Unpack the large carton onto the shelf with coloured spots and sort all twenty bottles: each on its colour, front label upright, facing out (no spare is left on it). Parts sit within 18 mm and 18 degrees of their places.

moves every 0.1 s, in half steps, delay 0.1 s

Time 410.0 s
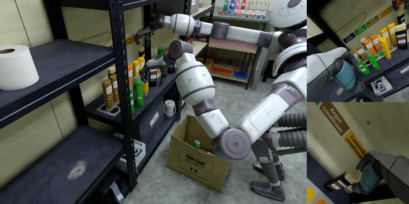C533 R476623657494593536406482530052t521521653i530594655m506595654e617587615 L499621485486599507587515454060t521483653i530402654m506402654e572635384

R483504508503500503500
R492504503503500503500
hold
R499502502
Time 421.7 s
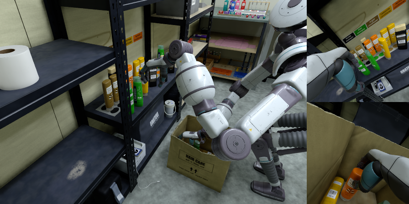C533 R557783525473596498421478557035t522531652i530586654m506587654e667692588 L499621485486599507587515454060t521483653i530402654m506402654e572635384

Rt502516496i499489497m500496499
Rt503532491i499481495m501492497
R500498500t503533490i499479494m501490497
R502482501t503533490i500478494m501490497
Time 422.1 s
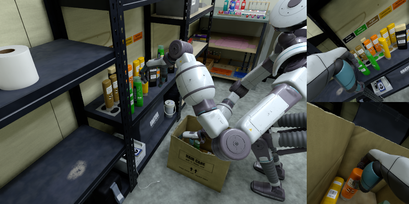C533 R557783525473596498421478557034t522531652i530585654m506585654e667692588 L499621485486599507587515454060t521483653i530402654m506402654e572635384

R503464503
R509440510498500499500e506484537
R514420519497500497500t504531490i499480494e508476553
R519404526496498494500t503529491i499482495m500491497e510468563
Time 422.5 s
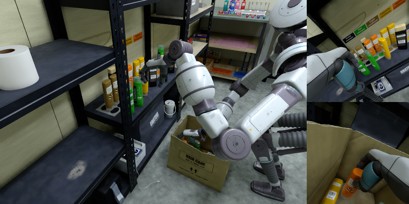C533 R558776526473596498421479557033t521531653i531584654m506585654e668690592 L499621485486599507587515454060t521483653i530402654m506402654e572635384

R522398529497498492500t503527492i499483495m500492497e513466566
R522388535497498492500t503526493i499484496m500493498e511460570
R520384539495498491500t503525493e509456569
R517380542496498494500i499485496e508452569
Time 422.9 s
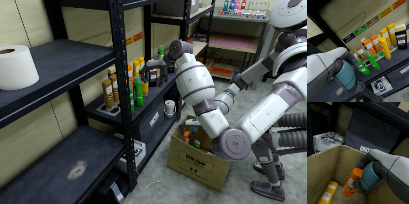C533 R563756532477597495419484557033t521531653i530584654m506585654e671683605 L499621485486599507587515454060t521483653i530402654m506402654e572635384

R515384541497496492500t503524493e506450563
R510382548497496492500e504446563
R503378554495496491500t503523494m500493498e501440564
R498378560e499436563
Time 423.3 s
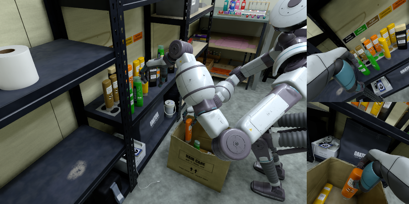C533 R566732540482598492417489555033t521531653i530585654m506585654e672673619 L499621485486599507587516454060t521483653i530402654m506402654e572635384

R491378566496498494500t503524494e497432562
R485382570498496495500e497430558
R478384571498496495500e497428553
R475390570499496497500e497430547
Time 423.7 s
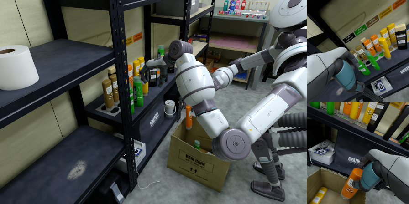C533 R564708553485598489416493554033t522531653i530585654m505585654e672660631 L499621485486599507587515454060t521483653i530402654m506402654e572636384

R475394570499496497500e499432543
R474396571t503523494i500486496m501494498e502434540
R472390575500498500500e503432538
R472388575500498500500e504432537
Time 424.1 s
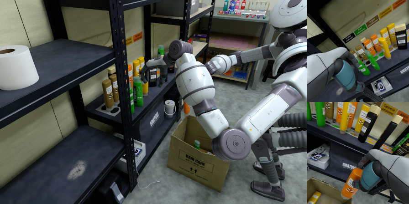C533 R559686568488599488415495552033t522531653i530585654m505585654e672646640 L499621485486599507587515454060t521483653i530402654m506402654e572635384

R474388576500496500500e505434535
R474388576e506436531
R476388577501498503500e508438527
R473390578500498504500e508442523
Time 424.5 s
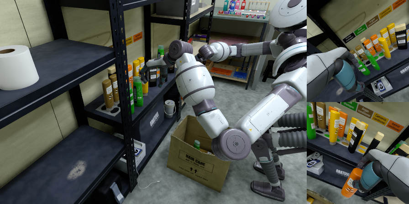C533 R554663583488599488413495550033t522531653i530585654m506585654e673633647 L499621485486599507587515454060t521483653i530402654m506402654e572635384

R472394581502498505500e507444520
R465402587502498505500e506448518
R460412594504498506500e504454515
R455432600503498508500e504468511
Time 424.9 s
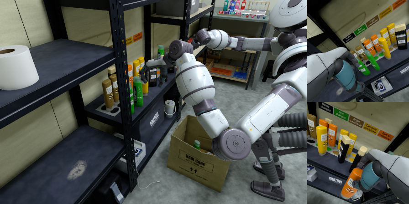C533 R547641600485598489413492548033t522531653i530585654m506585654e675621652 L499621485486599507587515454060t521483653i530402654m506402654e572635384

R450454601504498511500e504480506
R450482592506498511500e503492503
R454502578506498511500e500502500
R466512555505500509500
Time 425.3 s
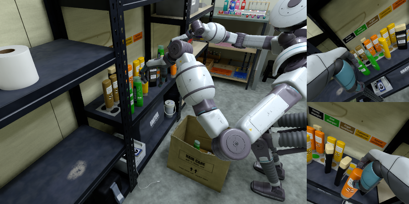C533 R537631620479597491413486546033t522531653i530585654m506585654e675616653 L499621485486599507587516454060t521483653i530402654m506402654e572635384

R478510532
R491506511
hold
hold
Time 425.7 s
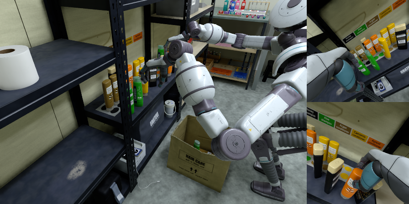C533 R532633629476597493413482546033t522531653i530585654m506585654e675617653 L499621485486599507587515454060t521483653i530402654m506402654e572636384

hold
hold
R501506498502500501500
R502514496503500499500
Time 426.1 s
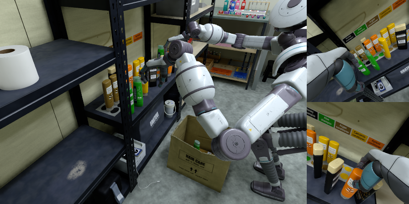C533 R532633629475597493413481546033t522531653i530585654m506585654e675617653 L499621485486599507587515454060t521483653i530402654m506402654e572636384

R503516499
R500512500t502518495i499489497m500495498
R500506500t501506499i500496500m500498500
Rt500499500i500501500m500501500
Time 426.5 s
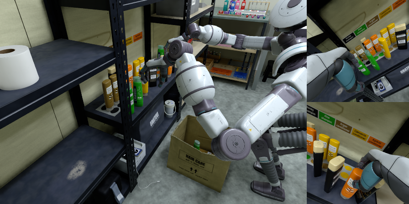C533 R532636628476597494413481546034t522531653i530585654m506585654e675618653 L499621485486599507587515454060t521483653i530402654m506402654e572636384

hold
Rt500499500m500501500
Rt500499500i500501500m500501500
Rt500497500i500503500m500503500
Rt499494500i500505500m500505500
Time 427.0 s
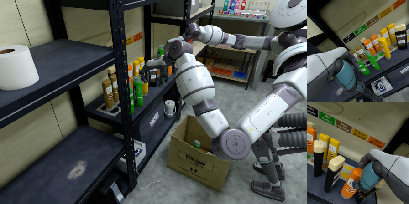C533 R532636628476597494413481546038t522529653i530587654m506587654e675619652 L499621485486599507587515454060t521483653i530402654m506402654e572636384

Rt499496500i500505500m500504500
R500500500i500502500m500502500
R500496500m500501500
R500480500t500498500i499502500m500503500
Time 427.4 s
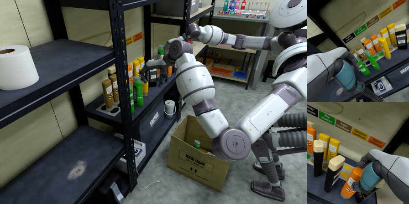C533 R532637628476597494413481546047t521524653i530592655m506591654e675619652 L499621485486599507587515454060t521483653i530402654m506402654e572636384

R500460500
R499448497
R491446492t500499500i500501500e479472498
R465456476502500496500t500498500m500501500e447470486
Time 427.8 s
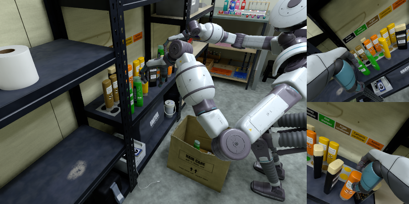C533 R532630628476597494413481546051t521523653i530594655m506594654e674616653 L499621485486599507587515454060t521483653i530402654m506402654e572636384

R431464462505502493500i500501500e412472471
R401480447508502492500t500498500i500502500m500502500e383478452
R384490446509504495500e374478437
R384498450508504497500m500501500e383480432
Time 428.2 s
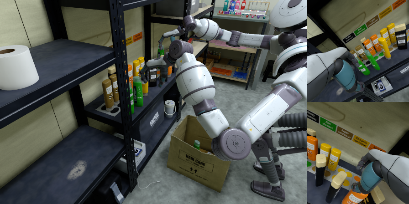C533 R520623622479598497413483546054t521521653i530595655m506595655e658611647 L499621485486599507587515454060t521483653i530402654m506402654e572636384

R390504457508504497500e395482431
R385506453510504498500e392478421
R379504446510506498500e388474406
R388502446510506498500e399472405
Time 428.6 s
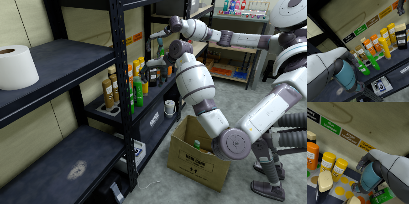C533 R496623612483599502413484547055t521520653i530596655m506596655e634606632 L499621485486599507587515454060t521483653i530402654m506402654e572635384

R409502452509504499500e418472417
R439502470506504501500e447482440
R465502485
R485502496504502502500
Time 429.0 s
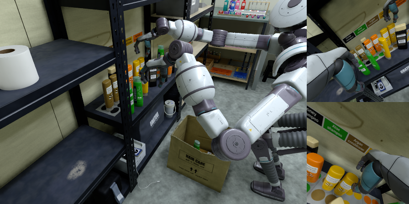C533 R477623602486599507415484549055t521520653i530596655m506596655e617600614 L499621485486599507587515454060t521483653i530402654m506402654e572635384

hold
hold
hold
R502522501
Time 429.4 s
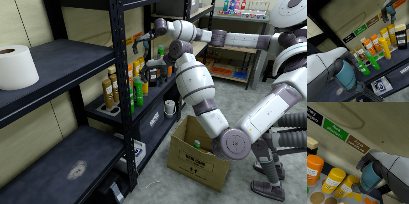C533 R475623602485599509415483550055t521520653i530596655m506596655e615600612 L499621485486599507587515454060t521483653i530402654m506402654e572635384

R501540503500504500500
R501550503
R500542500t500502500i500498500m500498500
R502534501t500504500i500495500m500495500
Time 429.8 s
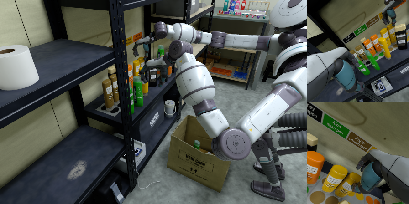C533 R475630602485598509416483551055t521520653i530596655m506596655e616604612 L499621485486599507587515454060t521483653i530402654m506402654e572635384

R500522500t501509499m500497499
R500512500t500501500i500499500m500499500
Rt500501500i500499500m500499500
Rt500510499i500492499m500495500
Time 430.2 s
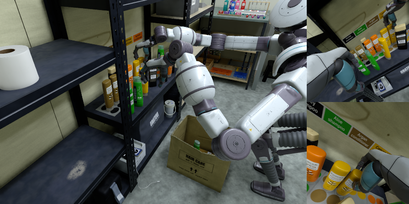C533 R476635602485598510416483551045t522526653i530592654m506593654e616607612 L499621485486599507587515454060t521483653i530402654m506402654e572635384

Rt501519496i500487497m500493498
Rt500499500i501500500m500499500
Ri500502501m500499501
Rt501505500i500497500m500499501
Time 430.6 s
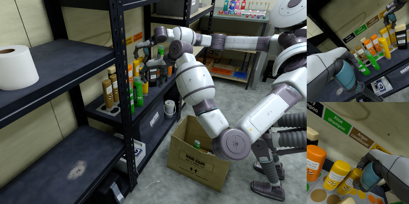C533 R476635602486598509416483551036t521531652i530588654m506588653e616607612 L499621485486599507587515454060t521483653i530402654m506402654e572635384

Rt502521495i499487497m500494498
Rt503534490i500479494m500490496
R500498500t503531490i500479494
R500486500t503532490i500478494m501490497
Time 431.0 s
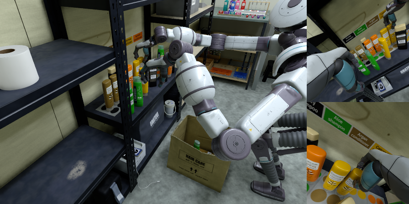C533 R476635602486599509416483551033t522533652i530587654m506586654e616607612 L499621485486599507587515454060t521483653i530402654m506402654e572635384

R503476503
R514476508499498502500e514490519
R530484517499494502500e528496536
R546492529500494500500e544508549
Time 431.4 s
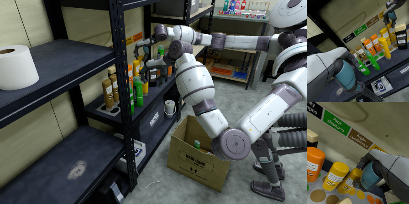C533 R476632603485598509416483551032t521533653i531586654m506586653e617606614 L499621485486599507587515454060t521483653i530402654m506402654e572635384

R558496533500494500500t503530490i499480495e552512557
R559498534498494499500e553510555
R554494532499496497500
R540496524497498497500t504529491i499481495m500492498
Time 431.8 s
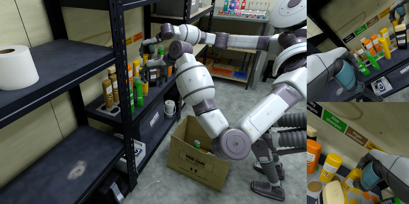C533 R487632609484598509414482547032t521533653i531586654m506586654e627608625 L499621485486599507587515454060t521483653i530402654m506402654e572635384

R526504515497498497500t504528491i499482495
R512506507t504527492
Rt503526492i499483495
R500498500501500498500m500493498
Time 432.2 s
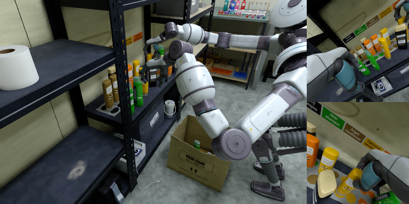C533 R493632613486599507413484546033t521533653i530586654m506586654e632609630 L499621485486599507587515454060t521483653i530402654m506402654e572635384

Rt503525492
Ri500484496
hold
R503506499
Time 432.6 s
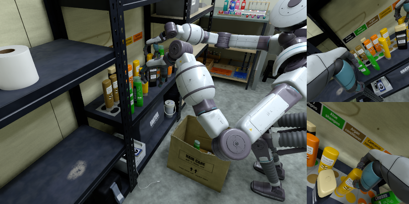C533 R493632613487599507413485546033t522532653i530586654m506586654e632609629 L499621485486599507587515454060t521483653i530402654m506402654e572635384

R504512500503502499500
R504514500
R500512500t502519495i499488497m500495499
R500506500t501506499i500496499m500498500
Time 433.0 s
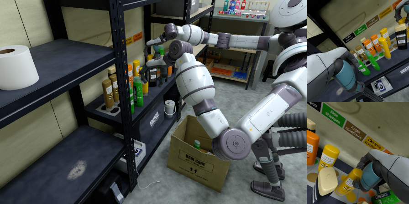C533 R494635613487599509413485547033t521533653i530586654m506586654e632610629 L499621485486599507587515454060t521483653i530402654m506402654e572635384

Rt500499500i500501500m500501500
hold
Ri500501500m500501500
Rt500499500m500501500
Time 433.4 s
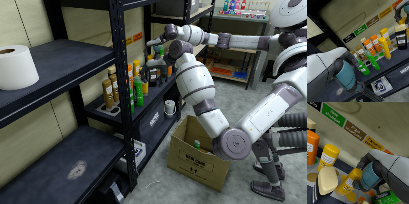C533 R494635613487599509413484547036t521531653i530588655m506587654e632610629 L499621485486599507587515454060t521483653i530402654m506402654e572635384

Rt500497500i500503500m500503500
Rt501495500i500504500m500505500
Rm500503500
Rt500498500i500501500m500501500
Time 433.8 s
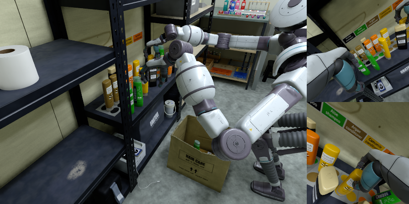C533 R494636613487599509413485547042t521528653i530590655m506590654e632610629 L499621485486599507587515454060t521483653i530402654m506402654e572635384

R500496500t500497500
R500482500t500496500i500502500m500502500
R500466500t500497500
R500454500e497472503
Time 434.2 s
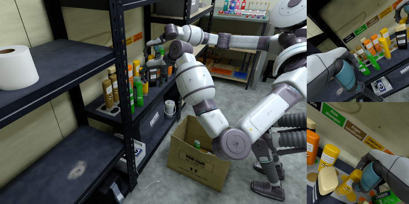C533 R494634613487599509413485547047t522524653i530592655m506592654e632610629 L499621485486599507587515454060t521483653i530402654m506402654e572635384

R499454497t500499500i499501500m500501500
R488466488
R472482473500498500500t500498500i500501500m500502500
R451496451499496502500i500501500
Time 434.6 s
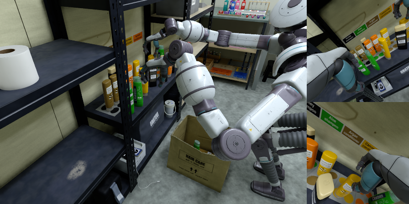C533 R493626612487599509413485547051t521522653i530594655m506594654e630605629 L499621485486599507587515454060t521483653i530402654m506402654e572635384

R434500435501494503500i500502500e444488443
R423496421501494503500t500499500e435482429
R421488420501494503500e434478421
R430492429499494502500e443482425
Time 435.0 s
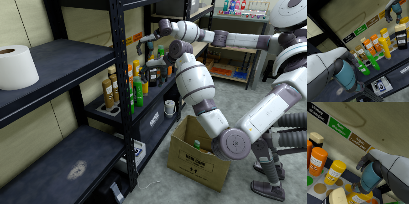C533 R481625600486599508411484544054t521521653i530595655m505596654e619602617 L499621485486599507587515454060t521483653i530402654m506402654e572635384

R446496444501496503500
R464498463
R479498478501498503500
R491498492
